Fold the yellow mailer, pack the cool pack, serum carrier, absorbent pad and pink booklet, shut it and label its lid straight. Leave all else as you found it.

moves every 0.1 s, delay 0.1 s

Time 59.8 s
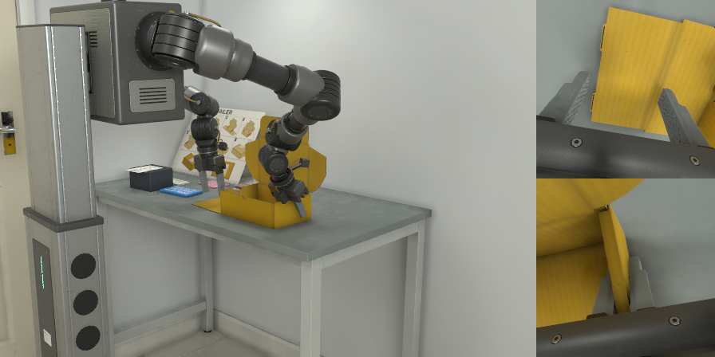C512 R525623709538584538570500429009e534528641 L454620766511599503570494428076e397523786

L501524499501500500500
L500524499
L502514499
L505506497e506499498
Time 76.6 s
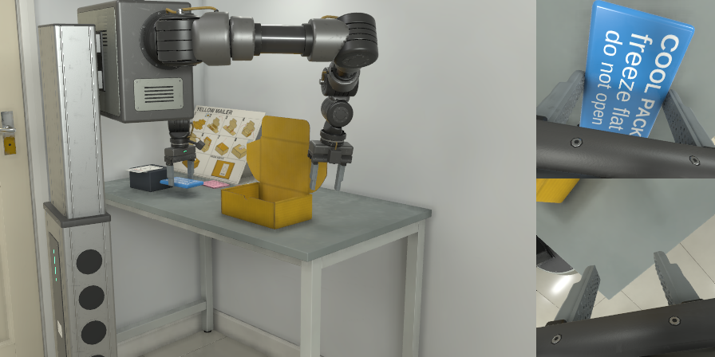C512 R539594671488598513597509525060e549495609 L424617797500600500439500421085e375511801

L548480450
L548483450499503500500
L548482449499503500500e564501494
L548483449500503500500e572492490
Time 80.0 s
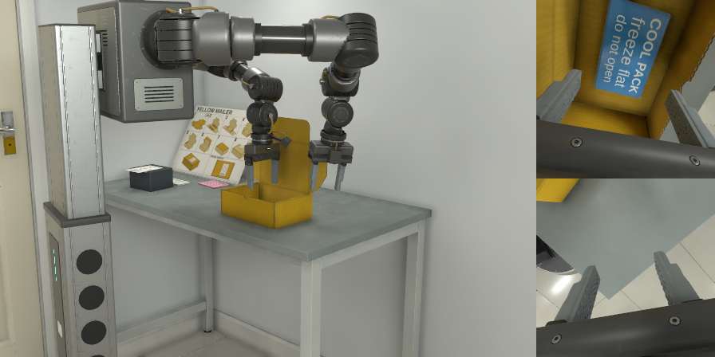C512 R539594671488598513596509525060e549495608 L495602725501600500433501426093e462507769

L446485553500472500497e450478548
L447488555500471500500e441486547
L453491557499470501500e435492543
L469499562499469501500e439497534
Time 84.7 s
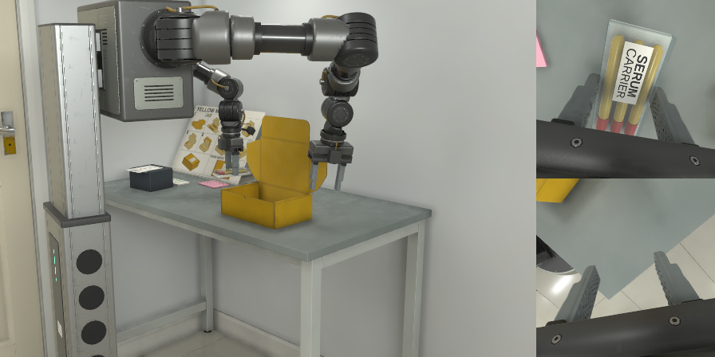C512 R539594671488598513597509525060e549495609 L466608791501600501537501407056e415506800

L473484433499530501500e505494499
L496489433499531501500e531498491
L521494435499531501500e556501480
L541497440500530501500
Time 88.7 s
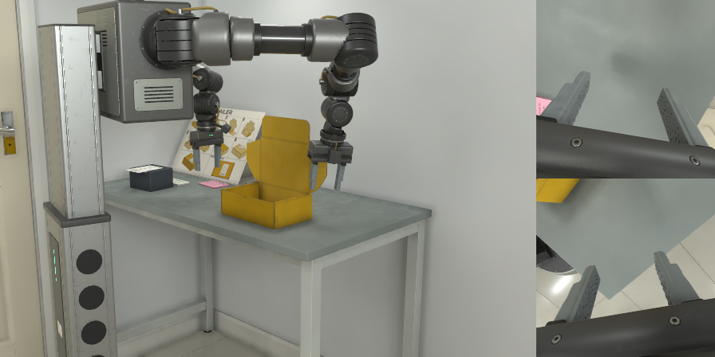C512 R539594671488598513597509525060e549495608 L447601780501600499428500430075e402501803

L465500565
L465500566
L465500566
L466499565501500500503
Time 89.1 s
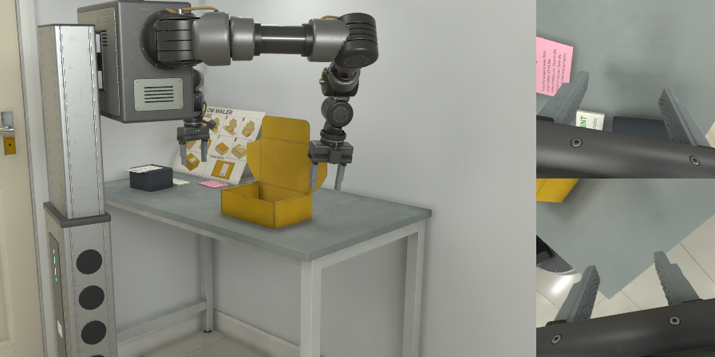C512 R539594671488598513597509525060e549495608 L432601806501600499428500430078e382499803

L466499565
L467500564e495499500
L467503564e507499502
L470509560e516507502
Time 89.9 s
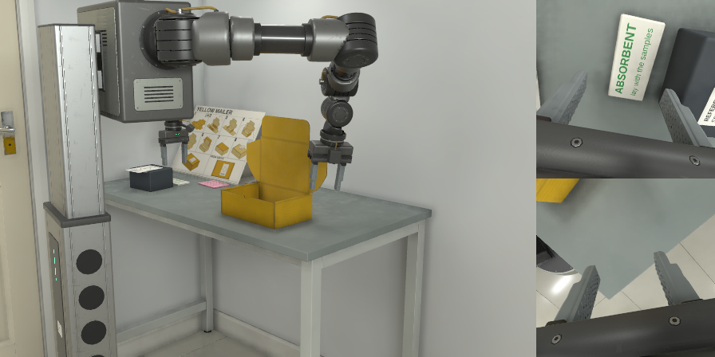C512 R539594671488598513597509525060e549495608 L409612847500600499428499430081e383505803

hold
hold
hold
L502514497500498500500
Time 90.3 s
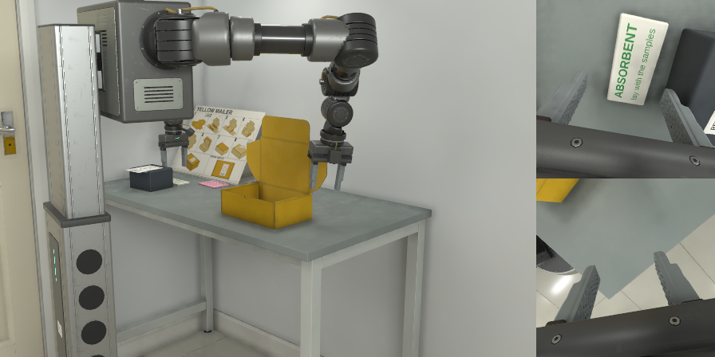C512 R539594671488598513597509525060e549495608 L409614847500600500428500430081e384507803

L503527494501496500500
L502531494
L501526497
L500518499
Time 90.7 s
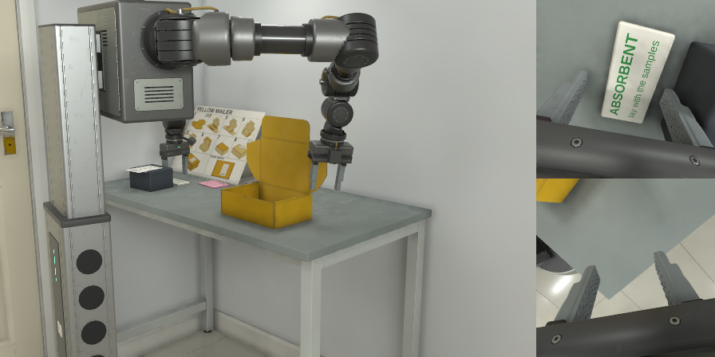C512 R539594671488598513597509525060e549495608 L410623845500600500431500428081e386512802

L501512499
hold
L500502500
hold
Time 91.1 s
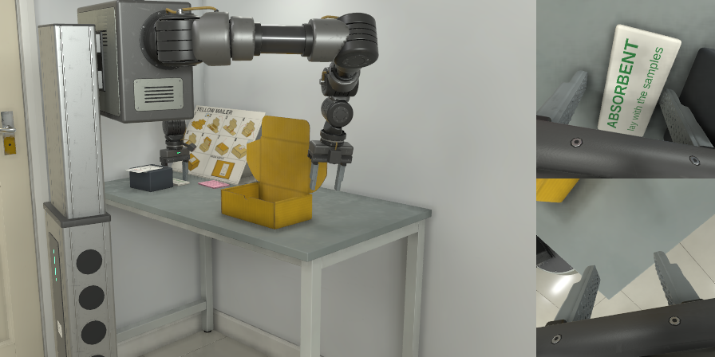C512 R539594671488598513597509525060e549495608 L410627845500600500431500428081e389516801

L500499500500500500473
hold
hold
L500500500
hold
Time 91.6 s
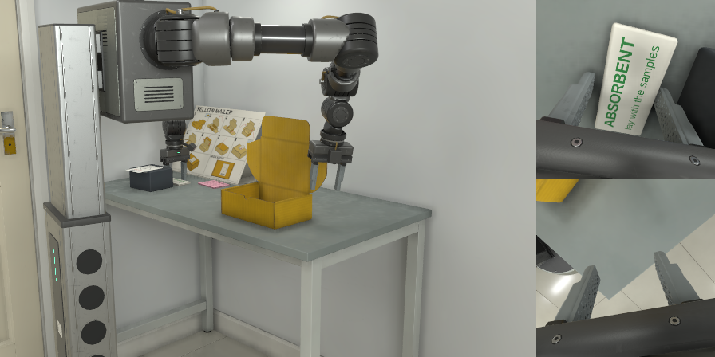C512 R539594671488598513597509525060e549495608 L410627845500600500431500428059e389516801

hold
hold
L500500500500500500495
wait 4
L500482500
L500463499
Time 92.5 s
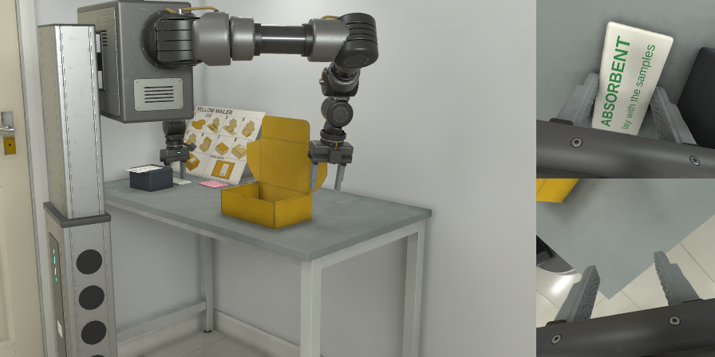C512 R539594671488598513597509525060e549495608 L410627845500600500431500428057e389516801

L502450495
L505450487
L516463469
L526478451e485484500
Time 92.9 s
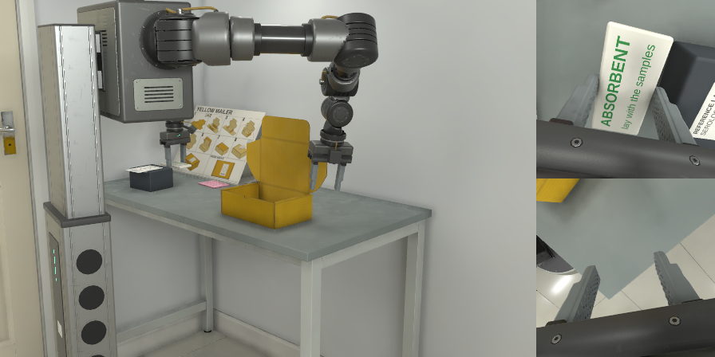C512 R539594671488598513597509525060e549495608 L412608842500600501431501428057e380505803

L533487439e494489500
L534489436499501500500e503492501
L534490436
L535490436
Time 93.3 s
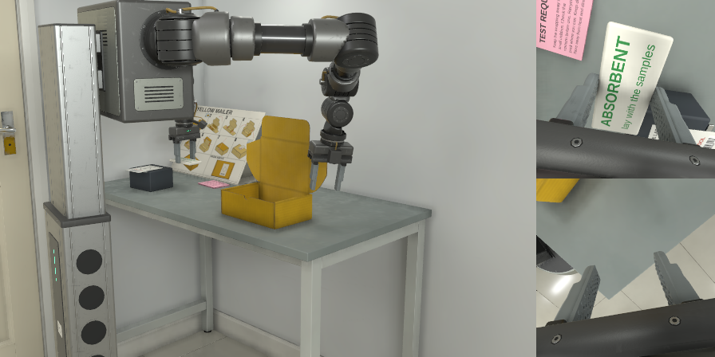C512 R539594671488598513597509525060e549495608 L425603819500600501430501428057e376499803

L534490436
L534490436e536499501
L534490435499501500500e543498500
L534490436e549497498
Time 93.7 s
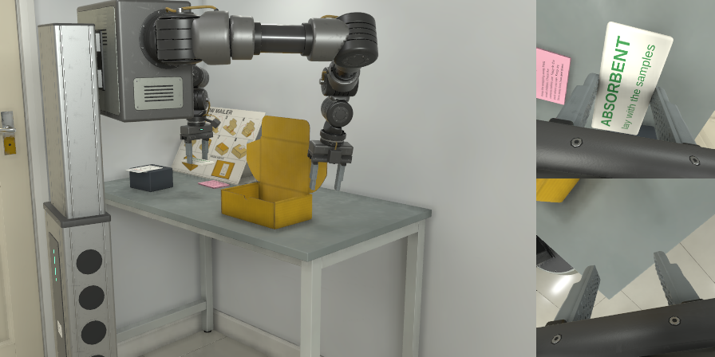C512 R539594671488598513597509525060e549495609 L439598793500600501430501428057e386499804

L533490437
L535489438
L536492438
L539494439e571500477
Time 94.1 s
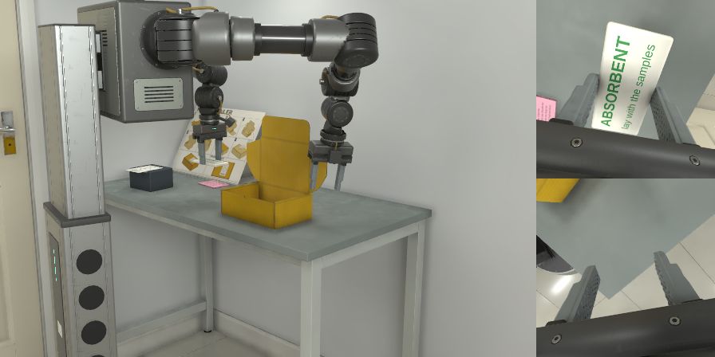C512 R539594671488598513597509525060e549495608 L454594768500600500430501429057e407498802

L542500442500501500500e571503471
L546504444e569506465
L549509448e564509460
L550511451
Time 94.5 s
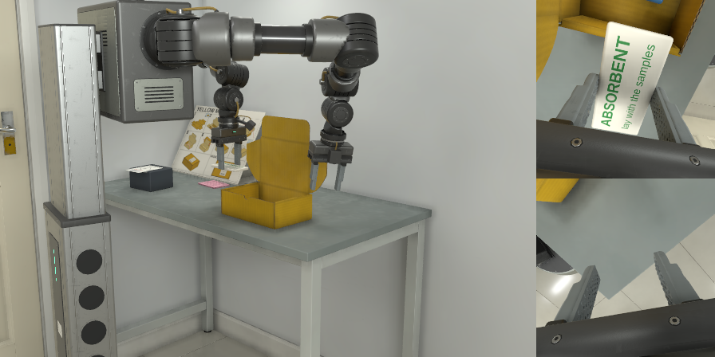C512 R539594671488598513597509525060e549495608 L472595746500600501429500430057e436500791

L551512451
L549515452
L540526462500501500500
L529539473
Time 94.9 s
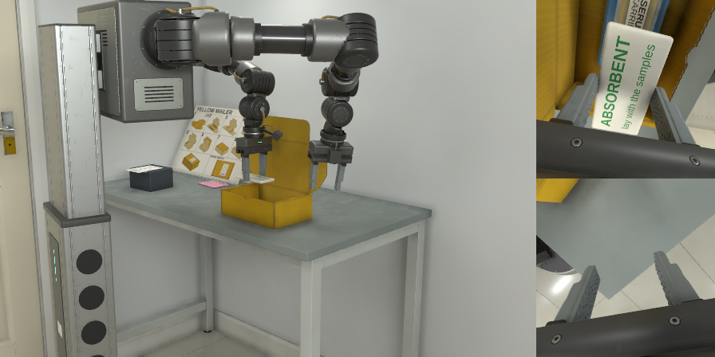C512 R539594671488598513597509525060e549495608 L492600727500600500429500430057e458505773

L514542487
L504537497e502523489
L500525502
L499515502
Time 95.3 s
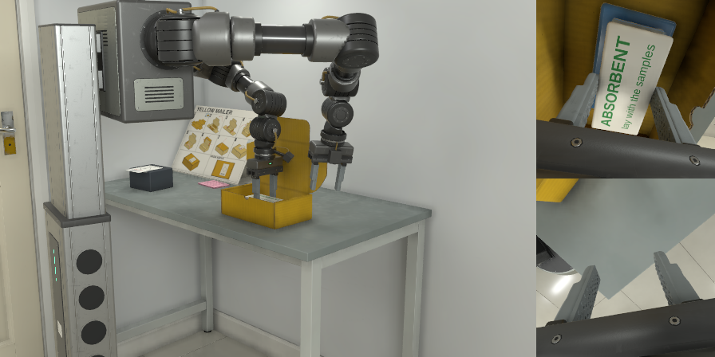C512 R539594671488598513597509525060e549495608 L498616722499600500428500430057e465516762

hold
L499502500500500500511
hold
hold
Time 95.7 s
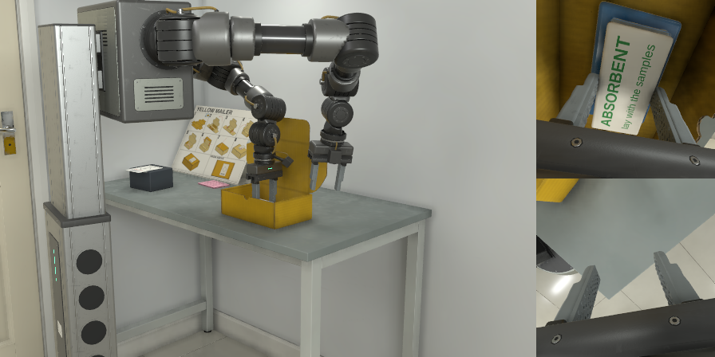C512 R539594671488598513597509525060e549495608 L497618722500600500428500430063e464518762

hold
hold
hold
L500481500
L499463502
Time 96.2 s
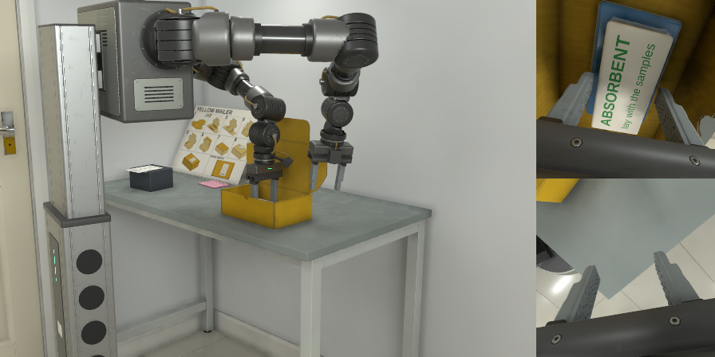C512 R539594671488598513597509525060e549495608 L497618722500600500428500430068e464518762

L491454510
L478461520500500500503
L465476533e471480539
L455491543500500500503e461487544
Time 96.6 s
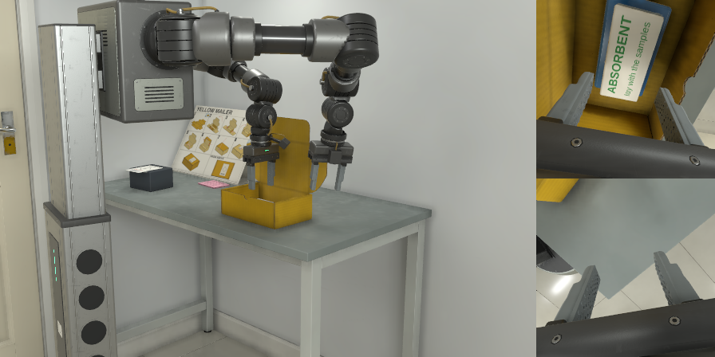C512 R539594671488598513597509525060e549495608 L494603725500600501428500430071e461508769

L450499548
L449501549500501501500
L453501550
L458503553500501500504
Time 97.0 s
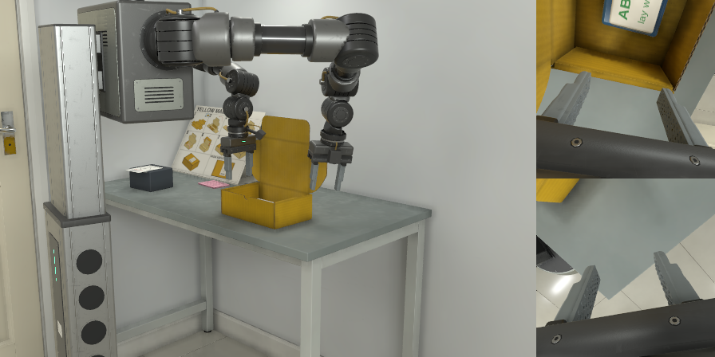C512 R539594671488598513596509525060e549495608 L475601743500600500428501431074e443505787

L466505558e440495530
L474508563e443495524
L482509566e454495516
L487511567500501501504
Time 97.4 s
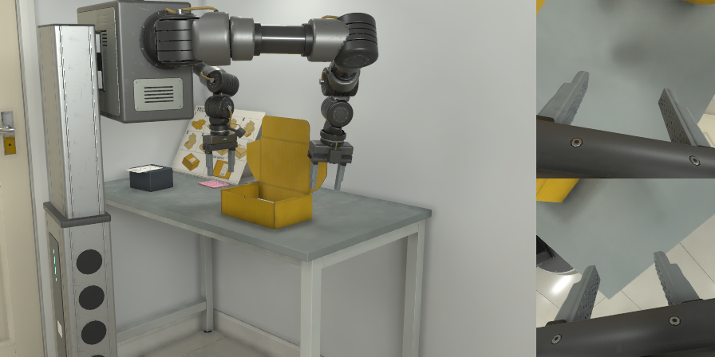C512 R539594671488598513597509525060e549495608 L460603766501600500427501431078e419503799

L490511568
L491511567
L491510567
L490511567501500499504
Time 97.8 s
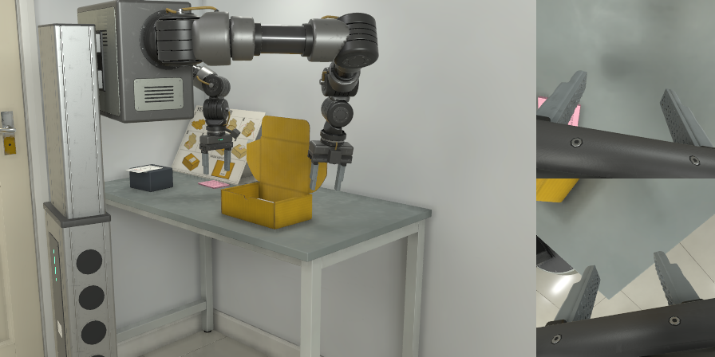C512 R539594671488598513597509525060e549495608 L455607793500600500427499432082e405503802

L490511567e498502500
L490511567501501500500
L493509561
L494509552
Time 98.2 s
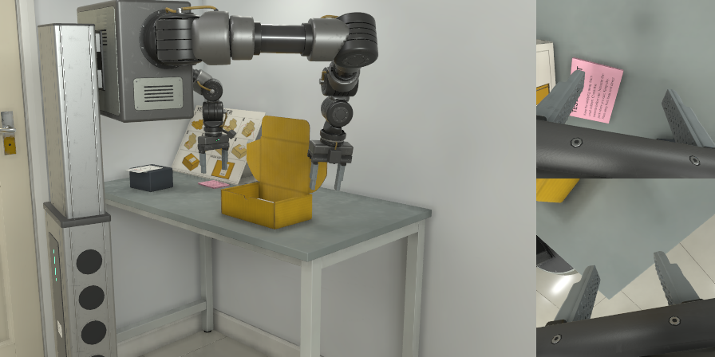C512 R539594671488598513597509525060e549495608 L450611820500600500426500432086e404505802

L496505532
hold
hold
hold
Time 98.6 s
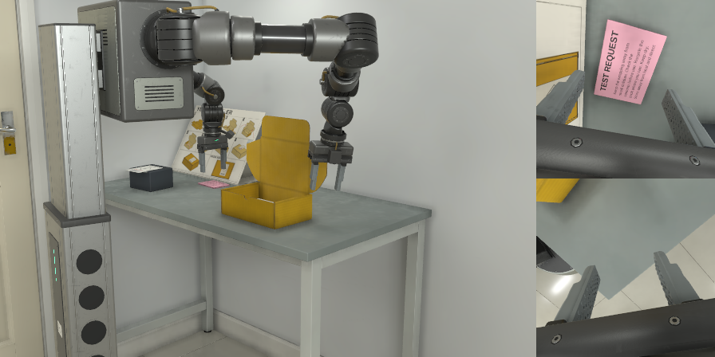C512 R539594671488598513597509525060e549495608 L448614834500600500426500433086e409508801

L501500499
L501503500
L501515499500501500500
L500526499499502500500
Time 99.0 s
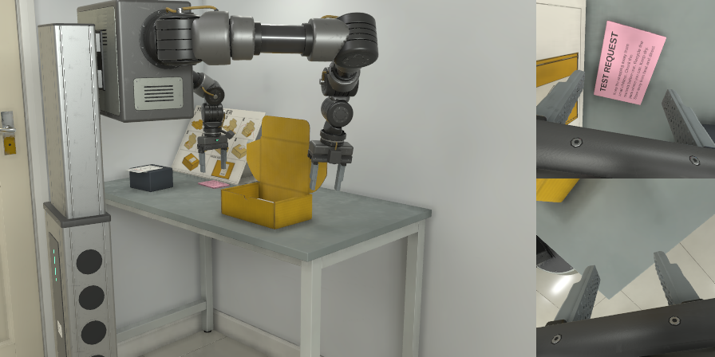C512 R539594671488598513597509525060e549495609 L448614834500600501426500433086e409508801

L500530499499502500500
L500526500500502500497
L500518499
L500511499
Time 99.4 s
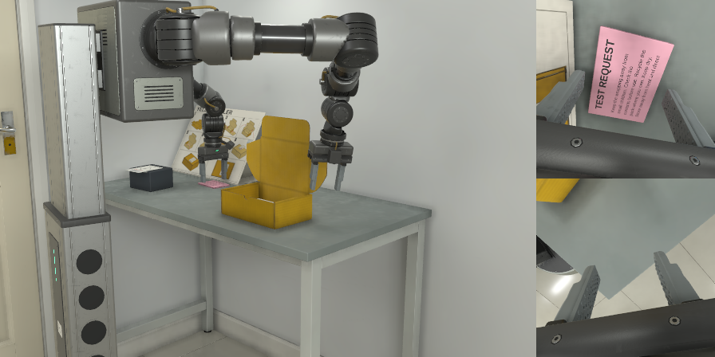C512 R539594671488598513597509525060e549495608 L448625834500600499424499435086e414517798

L500505500
hold
L500500500
L500500499500500500487
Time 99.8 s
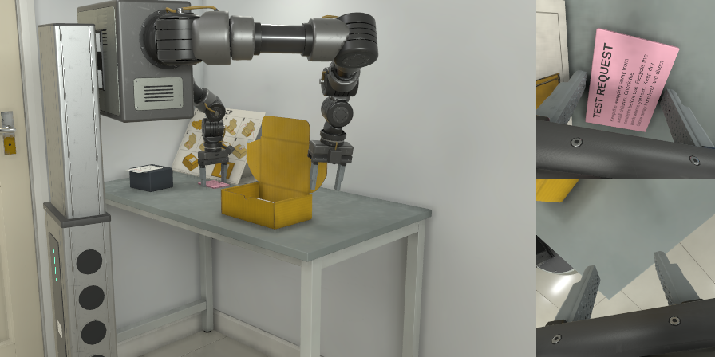C512 R539594671488598513597509525060e549495608 L448628834500600500424500435083e415519797

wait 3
L500500500500500500495
hold
hold
L500480497
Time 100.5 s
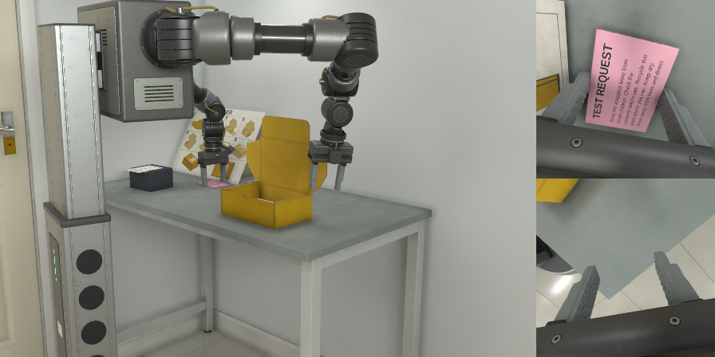C512 R539594671488598513597509525060e549495609 L448628834500600500424500435074e415519797

L501463491
L504460471500499499500e473463515
L506472447
L509479433500499500500
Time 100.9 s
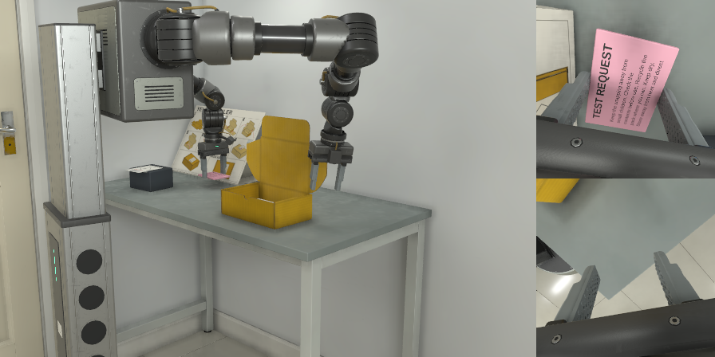C512 R539594671488598513597509525060e549495609 L449617829500600500424500435074e408510801

L511483428
L512485427499499501500e504494500
L511486427e513496498
L510486427499499500500e521496496
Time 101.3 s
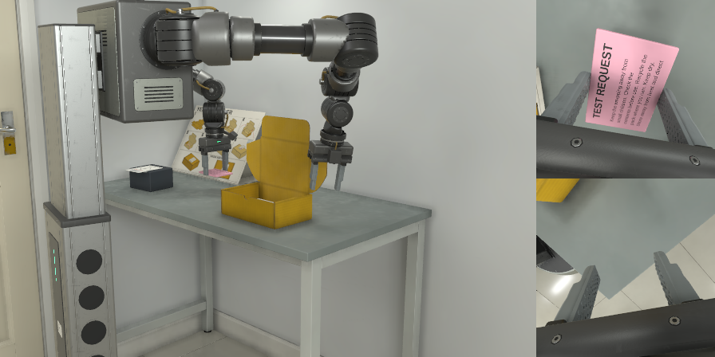C512 R539594671488598513597509525060e549495608 L453610802500600501425501434074e403505802

L511486426
L512486427499499500500
L516487428
L523490432500499501500e558501478
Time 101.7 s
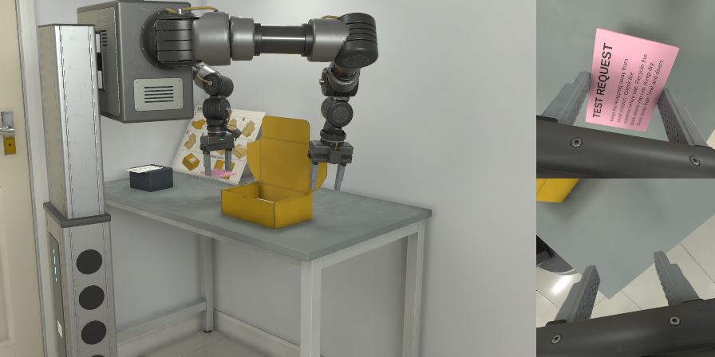C512 R539594671488598513597509525060e549495608 L458604772501600500426501433074e414504800

L533493435e566501470
L543496440500498500500e565504464
L549498444e561506459
L552499448499499500500e557503455
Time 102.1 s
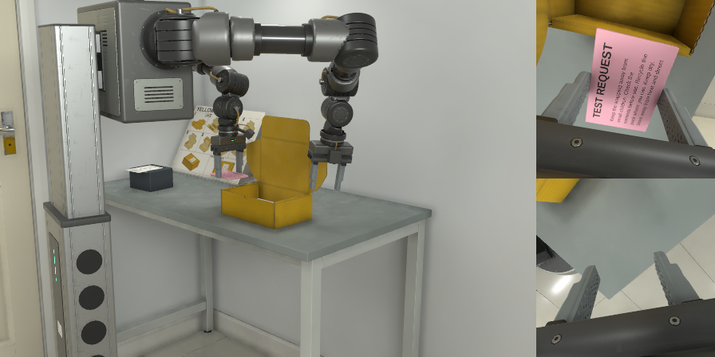C512 R539594671488598513597509525060e549495608 L471601747500600500427500432074e438505789

L552502450
L547512455500499499500
L537524463500499499500
L522533479
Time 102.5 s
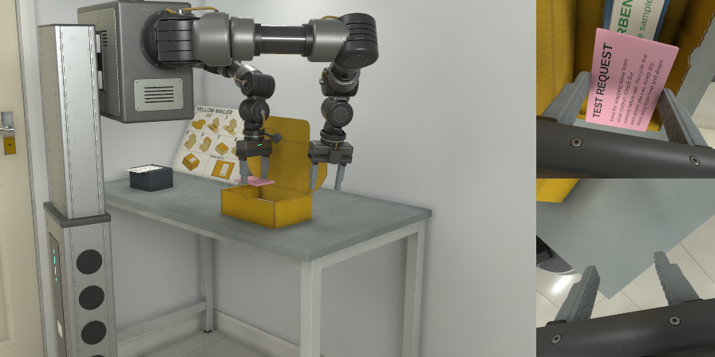C512 R539594671488598513597509525060e549495608 L492603727500600500428500431074e460508771

L508534493
L500526501
L499515502
L500506502
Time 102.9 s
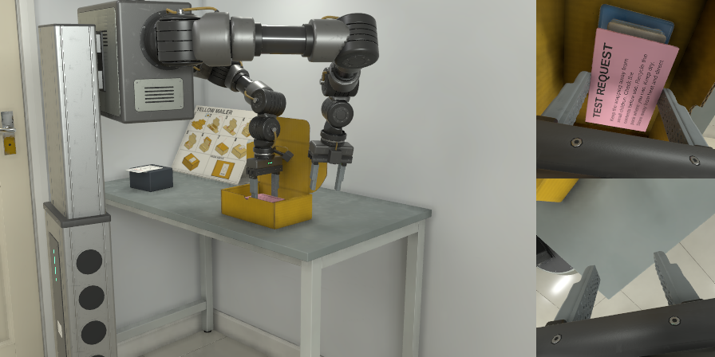C512 R539594671488598513597509525060e549495608 L498615721500600500428500430074e464517763

L500502500500500500510
hold
hold
L499500501
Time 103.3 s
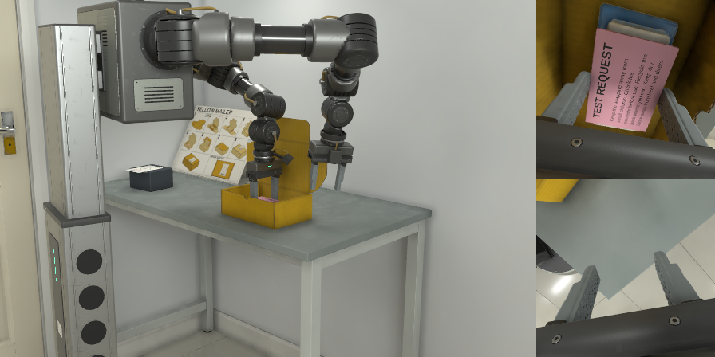C512 R539594671488598513597509525060e549495608 L498616721500600500428500430076e464518763

hold
hold
hold
R510487506505496501494 L500481500e503484502
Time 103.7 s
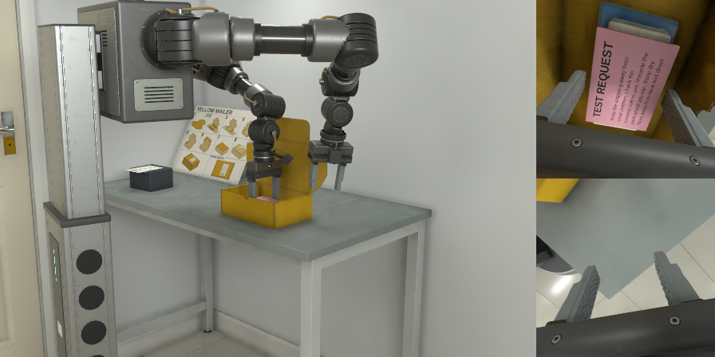C512 R539594671488598513597509525060e549495608 L498616722500600500428500430084e464518763

R521473513510493503485 L500462500500500500495
R532460519515490504500 L503444497499500499500
R535456521517488505489 L504440493498500498484e502458507
R537452523519487505500 L508435489497500496500e502447505
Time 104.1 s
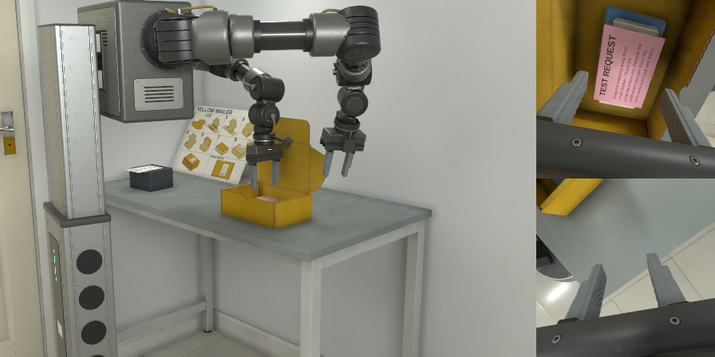C512 R548583677482595525593509536038e550492604 L498601721502600499428500430072e464509765

R538452523519487504493 L510434486497501494489e500446503
R534456520517488504500 L511434484496501494500e497451503
R529462518515490503500 L511433484496501494489e495450500
R517477511509494502500 L512433485495500494500e493450498
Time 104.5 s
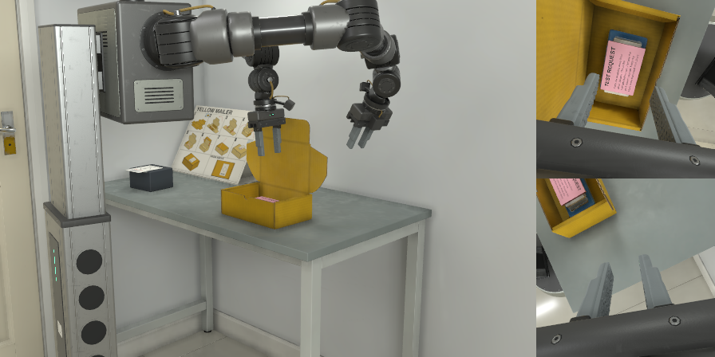C512 R562564685469585543585504553030e549486603 L502574715510599494428503431050e464489767

R506492504 L512435485495501494487e491455498
L520436488495501493500
R499500500500500500500 L529442493495501492487
L545458503495501492500
